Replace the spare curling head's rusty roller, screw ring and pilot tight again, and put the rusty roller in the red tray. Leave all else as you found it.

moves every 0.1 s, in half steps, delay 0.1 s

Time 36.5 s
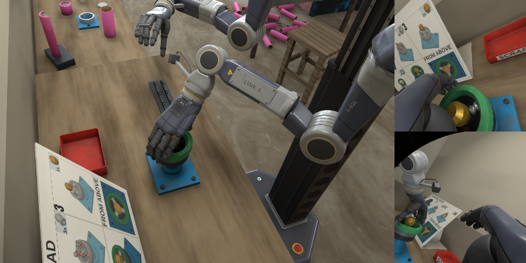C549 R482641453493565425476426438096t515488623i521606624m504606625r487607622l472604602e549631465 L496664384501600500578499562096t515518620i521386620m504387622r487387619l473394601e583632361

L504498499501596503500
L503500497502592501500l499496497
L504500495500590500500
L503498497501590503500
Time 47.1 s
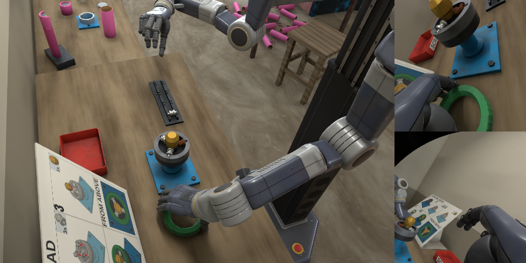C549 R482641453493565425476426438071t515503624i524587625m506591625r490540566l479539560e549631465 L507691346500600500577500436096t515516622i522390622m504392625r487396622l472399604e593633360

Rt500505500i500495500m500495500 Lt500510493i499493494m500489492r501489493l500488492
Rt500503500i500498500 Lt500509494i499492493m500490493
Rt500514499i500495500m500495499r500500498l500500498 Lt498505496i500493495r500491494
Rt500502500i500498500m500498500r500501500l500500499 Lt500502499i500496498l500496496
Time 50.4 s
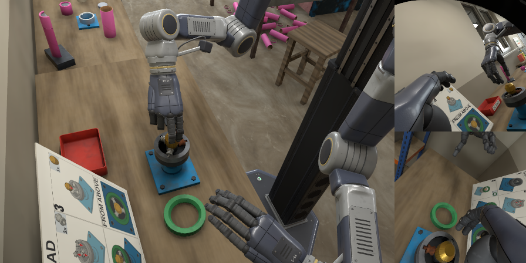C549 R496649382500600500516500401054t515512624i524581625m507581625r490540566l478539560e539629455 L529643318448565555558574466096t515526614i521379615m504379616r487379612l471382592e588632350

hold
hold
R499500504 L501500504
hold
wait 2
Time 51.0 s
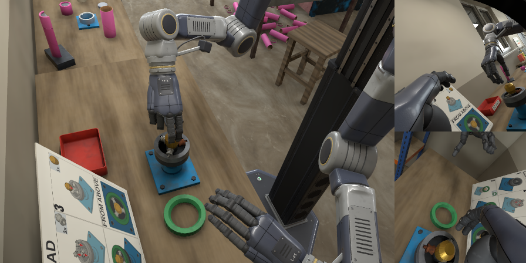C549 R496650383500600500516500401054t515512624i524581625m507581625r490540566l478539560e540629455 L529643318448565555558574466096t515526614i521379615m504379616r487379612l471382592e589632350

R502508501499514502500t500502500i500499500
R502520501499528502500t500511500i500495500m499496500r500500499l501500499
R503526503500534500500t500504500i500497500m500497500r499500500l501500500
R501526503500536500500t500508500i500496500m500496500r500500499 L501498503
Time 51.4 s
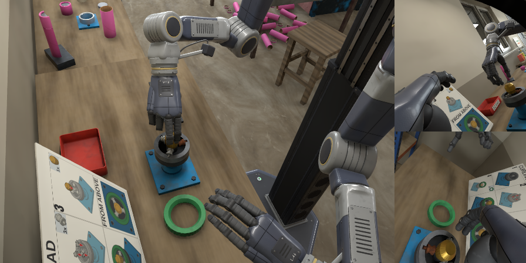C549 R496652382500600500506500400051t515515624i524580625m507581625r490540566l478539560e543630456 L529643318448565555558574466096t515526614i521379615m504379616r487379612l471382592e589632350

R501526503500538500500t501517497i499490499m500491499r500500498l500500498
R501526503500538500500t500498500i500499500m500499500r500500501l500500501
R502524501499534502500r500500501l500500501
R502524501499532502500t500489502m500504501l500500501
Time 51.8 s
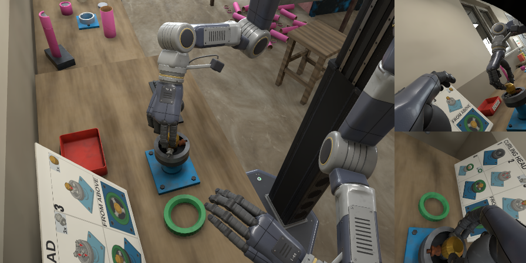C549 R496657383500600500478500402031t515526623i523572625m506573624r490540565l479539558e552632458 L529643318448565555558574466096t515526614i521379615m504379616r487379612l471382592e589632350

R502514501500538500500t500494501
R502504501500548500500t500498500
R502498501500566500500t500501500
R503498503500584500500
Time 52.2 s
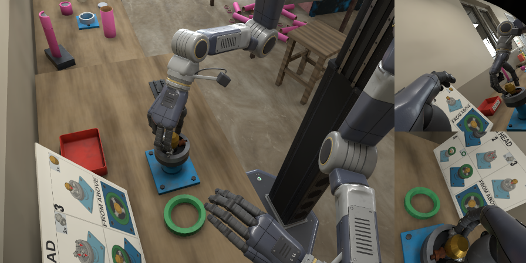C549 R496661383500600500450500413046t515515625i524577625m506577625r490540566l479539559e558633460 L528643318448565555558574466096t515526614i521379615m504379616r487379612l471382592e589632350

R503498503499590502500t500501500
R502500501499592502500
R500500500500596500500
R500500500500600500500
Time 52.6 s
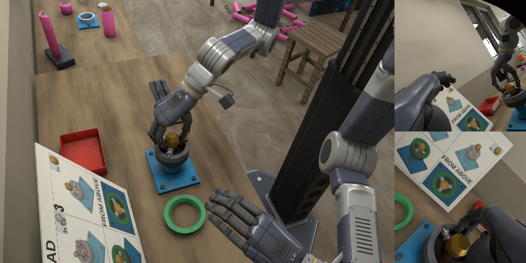C549 R496661383500600500408500461045t515517625i524577625m506577625r490540566l479539559e557633459 L529643318448565555558574466096t515526614i521379615m504379616r487379612l471382592e589632350

R499498502502604501500
R499498502503608499500
R501498503501594498500
R503498503501566498500
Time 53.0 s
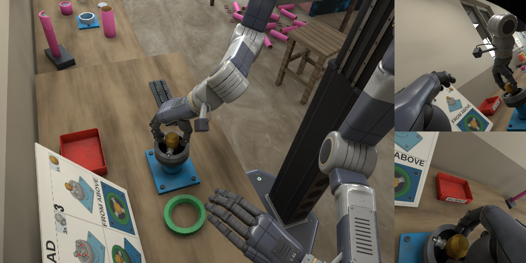C549 R496661382499600500407500536045t515517625i524577625m506577625r490540566l479539559e545630446 L528643318448565555558574466096t515526614i521379615m504379616r487379612l471382592e589632350

R503498503501546498500
R501498503500540500500
R499496502500538500500e500486462
R499498502500538500500e527488452
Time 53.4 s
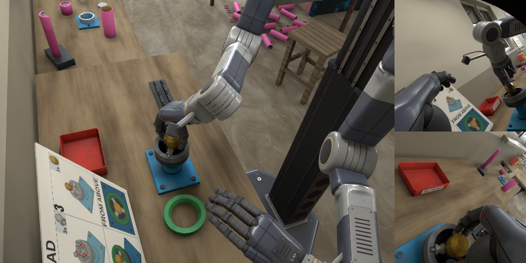C549 R496661382499600500429500571045t515517625i524577625m506577625r490540566l479539559e541626436 L529643318448565555558574466096t515526614i521379615m504379616r487379612l471382592e589632350

R501500503500540500500e547486442
R501500503500542500500e549480436
R503500503500538500500e536478443
R503500503501522498500
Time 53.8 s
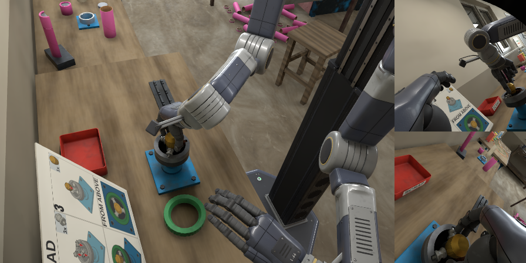C549 R496661382499600500454500589045t515517625i524577625m506577625r490540566l479539559e549623424 L529643318448565555558574466096t515526614i521379615m504379616r487379612l471382592e589632350

R501500504500508500500
hold
R501500504500500500500
R501498503t500506500i500494500m500494500
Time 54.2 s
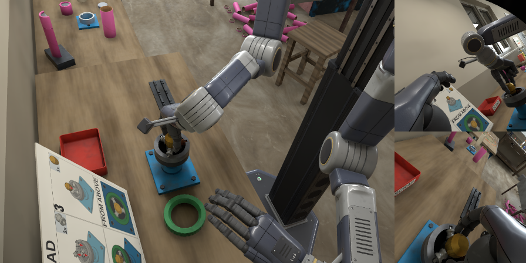C549 R496661382500600500463500593045t515517625i524577625m506577625r490540566l479539559e551621420 L529643318448565555558574466096t515526614i521379615m504379616r487379612l471382592e589632350

R501498503t500512500i500488500m500488500
Rt500512500m500488500
Rt500502500i500499500m500499500
R501500503500498500500t501513496i499495498m500496497r500500499l500500499
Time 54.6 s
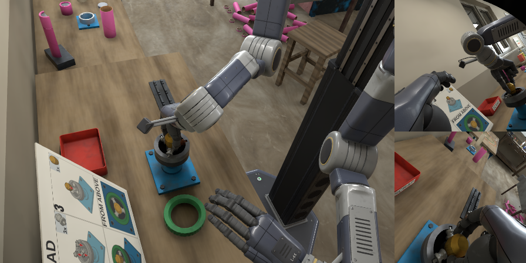C549 R496661383500600500463500593031t515523625i524569626m506569626r490540566l479539559e551621420 L529643318448565555558574466096t515526614i521379615m504379616r487379612l471382592e589632350

Rt503528490i498488496m499489494r500500497l501500497
Rt504538484i498482494m499483492
Rr500500497
R501498504500492500500t504537485i498480494m500482493r500500497l501500498
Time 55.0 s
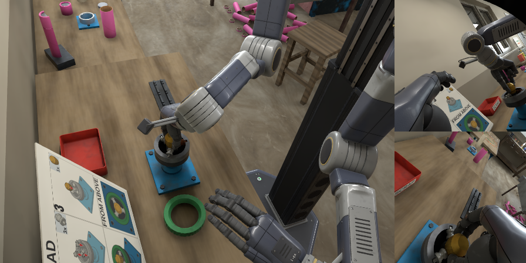C549 R496661382500600500463500593029t515525624i524569625m506569624r490540564l479539557e551621420 L529643318448565555558574466096t515526614i521379615m504379616r487379612l471382592e589632350

R501498504498472499500i497480494l501500498
R501498504498450499500r500500497l500500498
R499498504500422500500r500500497l500500498
R497498501499402502500
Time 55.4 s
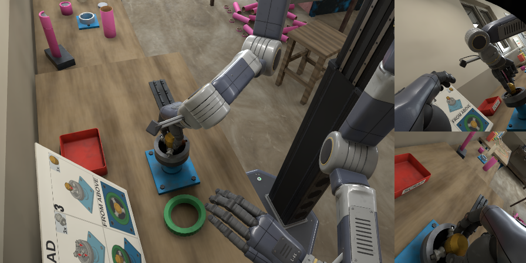C549 R496661383500600500445500584028t520525624i523569625m506567624r490540561l479539555e552624425 L529643318448565555558574466096t515526614i521379615m504379616r487379612l471382592e589632351

R498498499499392502500t495537484m500486494r500501497l500501498
R499498497500390500500
R501498498500392500500
R502498501497394501500t498537484r499501499l500501499
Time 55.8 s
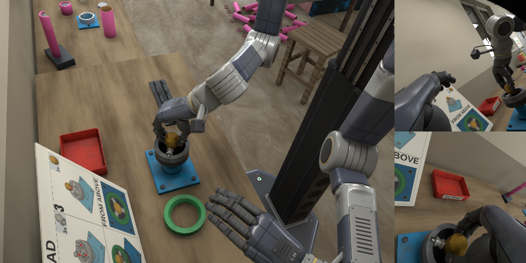C549 R496661383501600501403501523028t518525624i524569625m506567624r490540558l479540553e557631444 L529643318448565555558574466096t515526614i521379615m504379616r487379612l471382592e589632350

R501498503497398501500
R501498503499402502500
R501498503500406500500t502536485i498481494r500502499l500501499
R499498502500408500500
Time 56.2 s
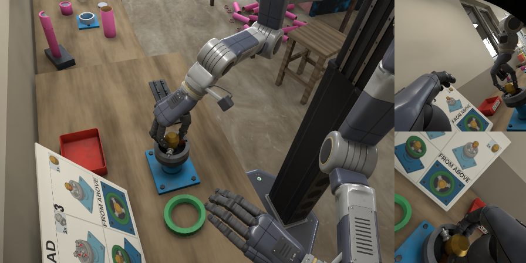C549 R496661383500600500414500449028t514525624i524569625m506568625r490541557l478541552e562633458 L529643318448565555558574466096t515526614i521379615m504379616r487379612l471382592e589632350

R499498502498406499500
R499498502498404499500
R499498502500400500500t502535486i497483494m499484494
R500498500500396500500e439488437
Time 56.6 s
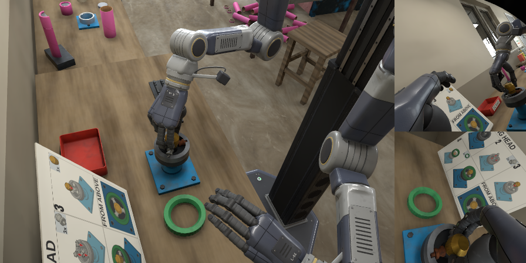C549 R496661383500600500467500405028t514525624i525568625m506569625r490543556l478542551e559632454 L529643318448565555558574466096t515526614i521379615m504379616r487379612l471382592e589632350

R500498500500394500500
R500498500501392498500
R500498500501392498500
R502498501501392498500
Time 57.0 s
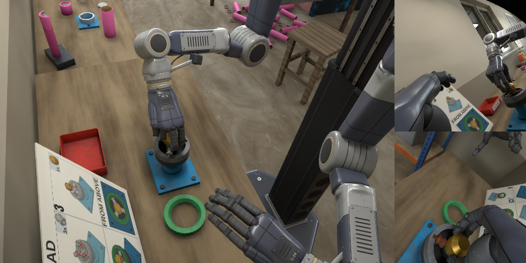C549 R496661383499600500544500410028t514525624i525568625m506568625r490543556l478542551e544629442 L529643318448565555558574466096t515526614i521379615m504379616r487379612l471382592e589632350

R502498501501404498500t503536486i497482495
R502498501503422499500
R502498501502436501500
R503498499500440500500e454468487
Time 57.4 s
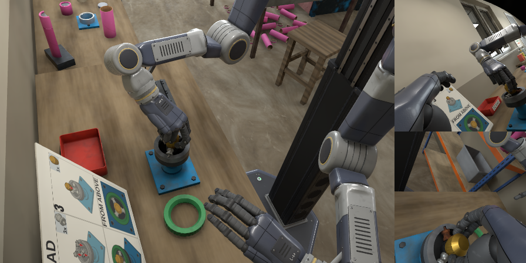C549 R496661383500600500591500459028t515525624i525568625m506568625r490543556l478542551e530621434 L528643318448566555558574466096t515526614i521379615m504379616r487379612l471382592e589632350

R504498499500436500500t502534486e440464503
R504498501502434501500e432456507
R504498501503434499500e437450500
R504498501503424499500t501534487m500486495e441442487
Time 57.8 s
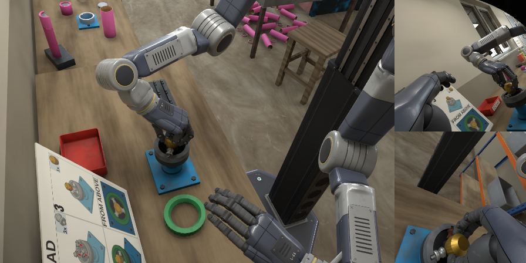C549 R496661383499600499600501505028t516525624i525568625m506568625r490543556l478542551e518614434 L528643318448566555558574466096t515526614i521379615m504379616r487379612l471382592e589632350

R504498501502412501500e449436476
R503498503502414501500e463442473
R501498503502426501500e477456475
R501498503503450499500
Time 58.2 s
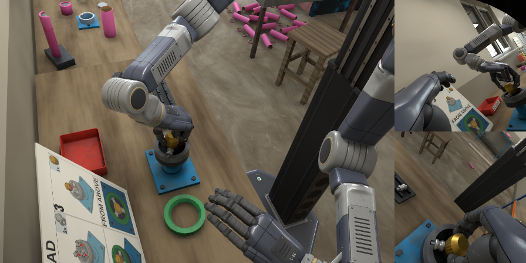C549 R496661383500600499580501561028t516525624i525568625m506568625r490543556l478542551e508602431 L528643318448565555558574466096t515526614i521379615m504379616r487379612l471382592e589632350

R503498503502476501500
hold
hold
hold
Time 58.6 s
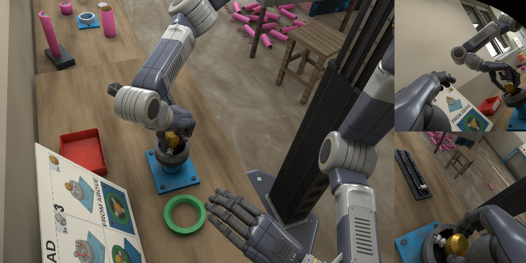C549 R496661382500600499563500578028t516525624i525568625m506568625r490543556l478542551e507599429 L529643318448565555558574466096t515526614i521379615m504379616r487379612l471382592e589632350

Rt500517496i498491498m500493498
Rt499500500i500499500m500499500e492488497
R501498503t500499500i500501500m500501500
Rt500498500i500503500m500503500
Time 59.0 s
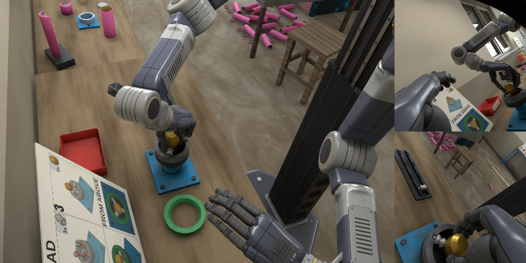C549 R496660383500600500563500578031t516523625i525569626m506568625r490543556l478542551e506598429 L529643318448565555558574466096t515526614i521379615m504379616r487379612l471382592e589632350

Rt500497500i500504500m500504500
Rt500493500i500507500m500508500r500499502l500499501
Rt499495500i499505500m500505500r500497503l501498505
Rt499497500i499502500r500498506l500499503 L501498503
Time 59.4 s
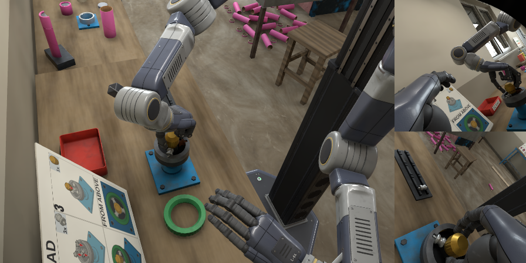C549 R496661382500600500563500577041t516519625i525575626m506575625r490542557l478541551e506598429 L529643318448565555558574466096t515526614i521379615m504379616r487379612l471382592e589632350

Rt499500500r500499504l501498506
Rm501499500r500500503
Rt500501500r500500502l501499504
Rr500500502
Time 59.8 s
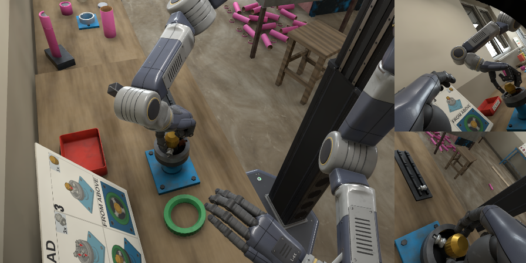C549 R496660382500600500563500577043t515517625i524576626m506576625r490540562l479539558e506598429 L529643318448565555558574466096t515526614i521379615m504379616r487379612l471382592e589632350

Rr500500502l500500502e494492500
R501498503500502500500r500500502
R501498504500514500500r500500502e491490503
R501498503498534499500r500500502
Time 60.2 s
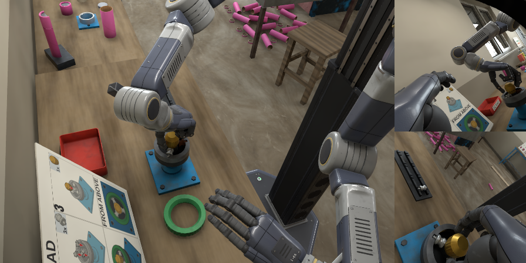C549 R496660382500600500565500576043t515518625i524576626m507575625r490540565l478539560e505597429 L529643318448565555558574466096t515526614i521379615m504379616r487379612l471382592e589632350

R501500503498560499500
R503500503500584500500
R503500505500600500500e500532563
R501498504498604499500
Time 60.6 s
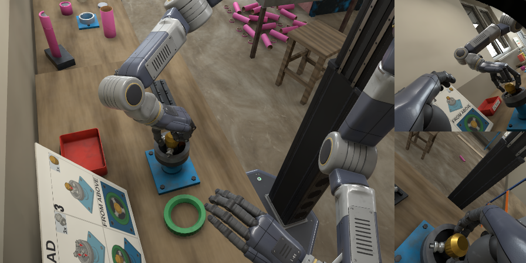C549 R496660382500600500594500535043t515518625i524576626m507575625r490540566l478539560e504599435 L529643318448565555558574466096t515526614i521379615m504379616r487379612l471382592e589632350

R501498503498606499500
R503500503500606500500
R503500503500606500500
R502498501500606500500
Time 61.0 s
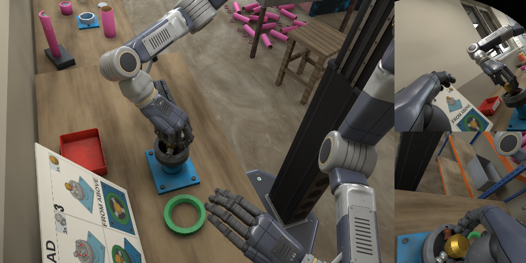C549 R496661383500600500590500457043t515518625i524576626m507575625r490540566l478539560e509610452 L529643318448565555558574466096t515526614i521379615m504379616r487379612l471382592e589632350

R502498501500606500500
R501498503500604500500
R504500501500604500500
R504500501500606500500
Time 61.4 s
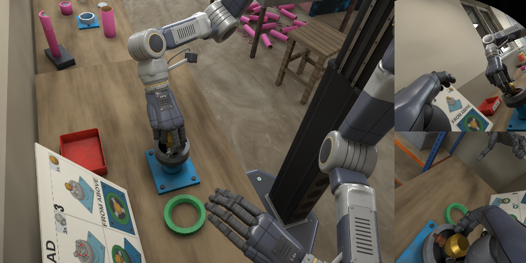C549 R496660383500600500533500405043t515518625i524576626m507575625r490540566l478539560e528624464 L529643318448565555558574466096t515526614i521379615m504379616r487379612l471382592e589632350

R502498501500606500500
R502498501500604500500
R504500501502602501500
R502502501502600501500
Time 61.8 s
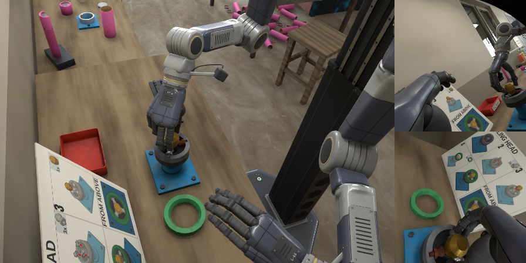C549 R496660383501600499455500411043t515518625i524576626m507575625r490540566l478539560e551632464 L529643318448565555558574466096t515526614i521379615m504379616r487379612l471382592e589632350

R503502499502596501500e515504486
R504502499502594501500
R504502499502596501500e460498470
R500500500504602501500
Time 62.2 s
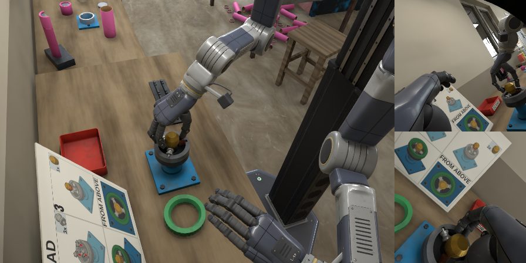C549 R496660383501600499407500463043t515518625i524576626m507575625r490540566l478539560e556632461 L529643318448565555558574466096t515526614i521379615m504379616r487379612l471382592e589632350

R503500499502604501500
R502500501502606501500
R502500501503598499500
R504496499503572499500
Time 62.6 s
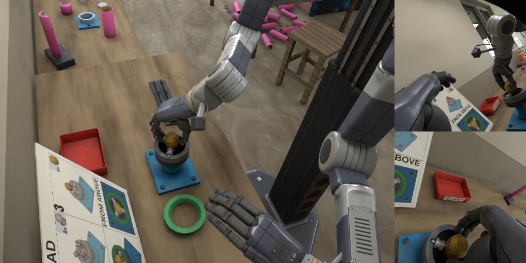C549 R495661383500600499408500539043t515518625i524576626m507575625r490540566l478539560e542630449 L528643318448565555558574466096t515526614i521379615m504379616r487379612l471382592e589632350

R504496499503546499500
R504498501503534499500
R501498503500532500500e501490466
R499498502500532500500e529494459
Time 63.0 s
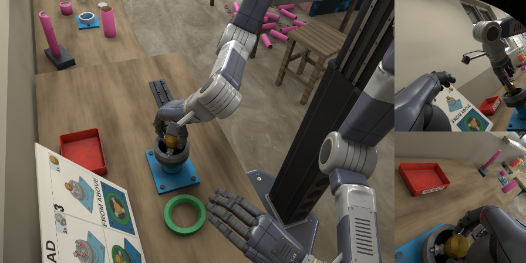C549 R496660383500600500428500569043t515518625i524576626m507575625r490540566l478539560e537626438 L529643318448565555558574466096t515526614i521379615m504379616r487379612l471382592e589632350

R501498503500530500500e548496453
R502500501500534500500e552492446
R501500503500540500500e548484438
R503500503500542500500e539476439
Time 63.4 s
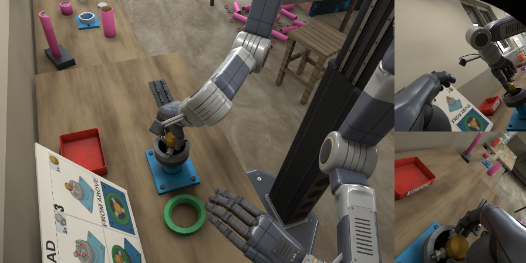C549 R496660382500600500448500585043t515518625i524576626m507575625r490540566l478539560e546624428 L529643318448565555558574466096t515526614i521379615m504379616r487379612l471382592e589632350

R503500505500528500500
hold
R501500504500502500500
hold
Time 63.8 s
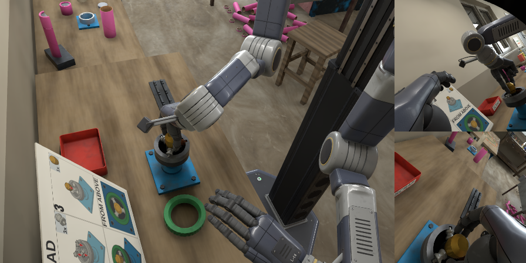C549 R496660383500600500463500593043t515518625i524576626m507575625r490540566l478539560e551621421 L529643318448565555558574466096t515526614i521379615m504379616r487379612l471382592e589632350

Rt500504500i500496500m500497500
Rt500506500i500494500m500495500
hold
Rt500505500i500494500m500495500
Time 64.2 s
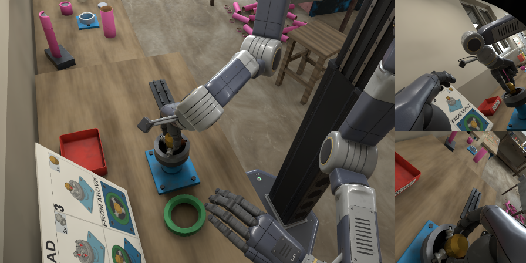C549 R496660383500600500463500593035t515522625i524571626m507572625r490540566l478539560e551621421 L529643318448565555558574466096t515526614i521379615m504379616r487379612l471382592e589632350

Rt500502500i500499500m500495500
Rt500505499i499497499m500498499
R501500503500496500500t501520494i498490497m499492497r500500498l501500498
R501500503500478500500t503531489i498484495m499487494r500500497l501500497
R501498503500458500500t502524493i499488497m499490497
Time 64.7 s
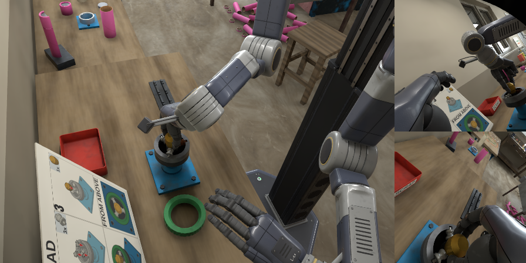C549 R496661383500600500460500592030t515524624i524569625m506569625r490540565l479539559e551621421 L529643318448565555558574466096t515526614i521379615m504379616r487379612l471382592e589632350

R501498504500430500500t502524493i498487497m500489497r500500497l501500497
R501498504500408500500m500489496r500500497
R501498503500398500500i498487497m500489496l501500497
R501498503500394500500t501526491r500500497
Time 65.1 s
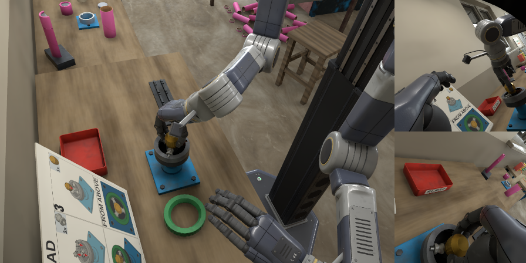C549 R496660383500600500417500556029t516525624i524569625m506568625r490540561l479539556e554627433 L529643318448565555558574466096t515526614i521379615m504379616r487379612l471382592e589632350

R501498503500392500500t501528491i498486496m500489496l500500498
R501498503498394499500t500527491i498486496r500501497l500500498
R501498503498398499500t500526491l500501498
R501498503497402501500t500524492i499487496m500490496
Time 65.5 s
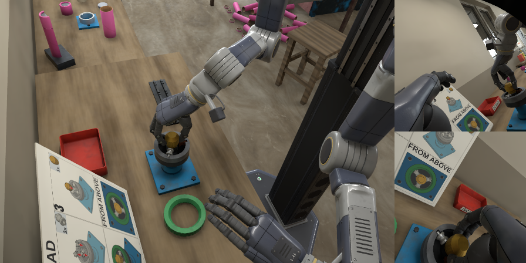C549 R496660383501600501402501479028t516525624i524568625m506568625r490540558l479539553e559632452 L529643318448565555558574466096t515526614i521379615m504379616r487379612l471382592e589632350

R501498503497406501500r499501498l500501499
R501498503498408499500t500523493i498488497l500501499
R499498502500406500500
R499498502498404499500r500502499l500501499
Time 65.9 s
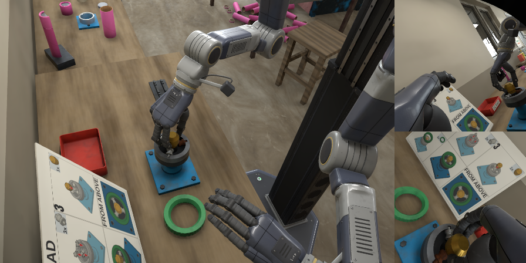C549 R496660383500600501439501421028t516525624i524569625m505569625r490541557l479541551e562633458 L529643318448565555558574466096t515526614i521379615m504379616r487379612l471382592e589632350

R499498502498402499500e460496449
R500498500499398497500
R500498500501396498500
R500498500501394498500
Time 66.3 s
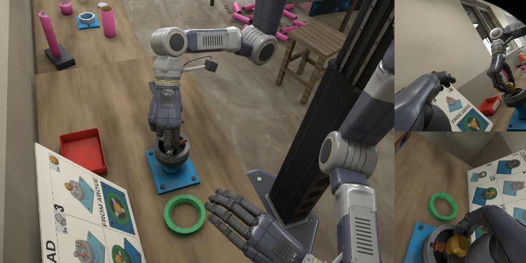C549 R496660383499600500509500400028t516525624i524568625m505568625r490543556l478541551e554632449 L529643318448565555558574466096t515526614i521379615m504379616r487379612l471382592e589632350

R500498500501392498500
R500498500499392497500
R502498501499400497500
R502498501501416498500t499523493m501491497
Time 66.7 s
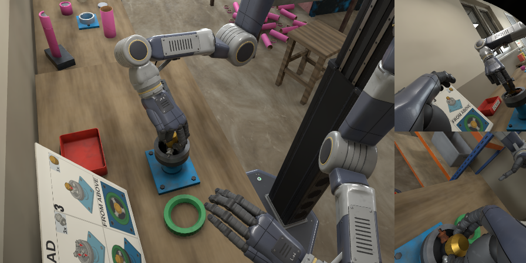C549 R496660383500600500578500437028t516525624i524568625m505568624r490543556l478541551e537625438 L529643318448565555558574466096t515526614i521379615m504379616r487379612l471382592e589632350

R502498501503430499500
R502496501500438500500e452468486
R503496499500438500500e439464505
R502498501501434498500e429454510
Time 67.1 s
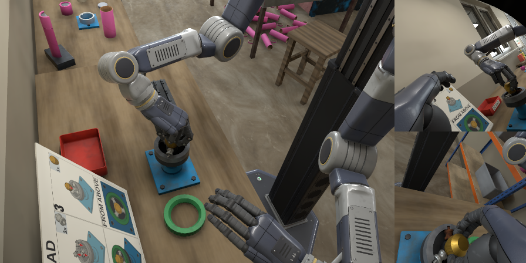C549 R496660383499600499599501484029t516525624i524568625m506568625r490543556l478541551e526618433 L529643318448565555558574466096t515526614i521379615m504379616r487379612l471382592e589632350

R502498501501432498500e434448501
R502498501500424500500e440442490
R502498501500414500500e448436478
R501498503503414499500t498522493e461440472
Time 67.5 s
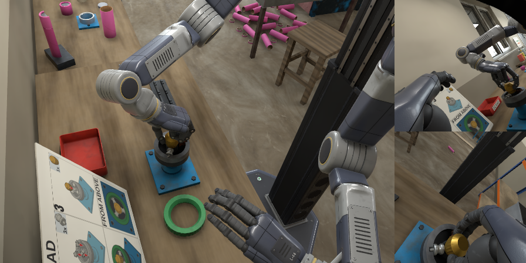C549 R496660383499600499592501539029t516525624i524568625m506568625r490543556l478541551e512608434 L528643318448565555558574466096t515526614i521379615m504379616r487379612l471382592e589632350

R501498503503426499500e477454473
R501498503500448500500
R501498503500474500500e494484492
Rt499524493m500490497
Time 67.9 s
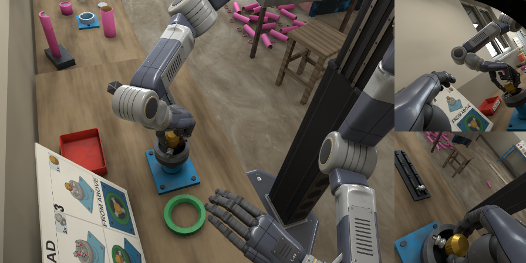C549 R496660383500600500564500577029t515525624i524568625m506569625r490543556l478541551e507599429 L529643318448565555558574466096t515526614i521379615m504379616r487379612l471382592e589632350

hold
hold
Rt500513497i499493498m500494498
Rt500501500i500499500m500499500
R503498503500502500500t500499500i500501500m500501500e494490500
